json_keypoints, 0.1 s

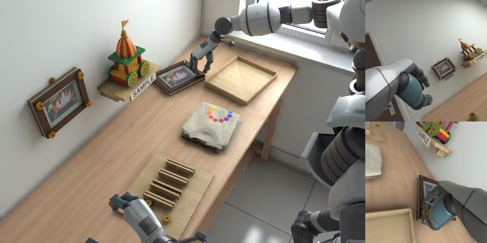R 794 -428 54, -1 -1 -100, 71 71 -2, 15, tips 21 41 152, 33 76 154, 9 77 154. L 533 472 248, 75 -16 -64, -63 13 -77, 24, tips 21 -35 153, 30 -80 155, 6 -80 155. Base. Camera 115 820 1112, 38 -60 -71, -85 -53 -1
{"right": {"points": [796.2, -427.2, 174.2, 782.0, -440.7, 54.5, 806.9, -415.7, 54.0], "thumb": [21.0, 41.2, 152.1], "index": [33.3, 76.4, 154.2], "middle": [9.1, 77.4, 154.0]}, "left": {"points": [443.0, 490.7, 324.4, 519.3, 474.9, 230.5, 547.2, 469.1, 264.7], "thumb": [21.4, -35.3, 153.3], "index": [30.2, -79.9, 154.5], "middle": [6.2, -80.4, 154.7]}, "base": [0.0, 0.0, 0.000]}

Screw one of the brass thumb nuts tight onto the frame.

{"right": {"points": [794.9, -427.6, 172.5, 785.4, -433.5, 52.6, 802.6, -422.3, 52.4], "thumb": [23.1, 54.0, 148.2], "index": [32.2, 70.5, 152.5], "middle": [8.8, 71.2, 151.5]}, "left": {"points": [443.4, 490.3, 324.2, 519.7, 474.7, 230.3, 547.5, 468.9, 264.3], "thumb": [21.3, -34.9, 153.3], "middle": [6.2, -80.5, 154.8]}, "base": [-0.1, 0.0, 0.000]}
